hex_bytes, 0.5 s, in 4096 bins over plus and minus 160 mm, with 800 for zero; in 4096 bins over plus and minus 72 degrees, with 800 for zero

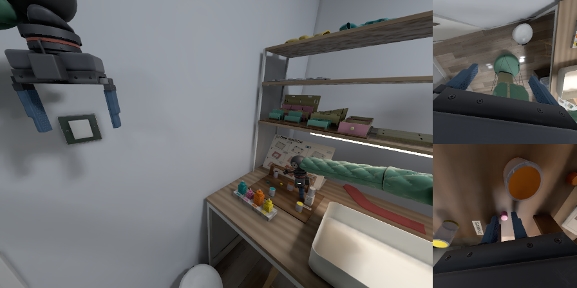R 521 599 712, 21 97 -15, 57 0 82, 28. L -270 64 285, 0 100 0, 96 0 27, 110. Base. Camera 626, 0 35 94, 100 0 0

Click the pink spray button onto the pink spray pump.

7FE7FB8138007F7800ED8800801800800800800000800800800
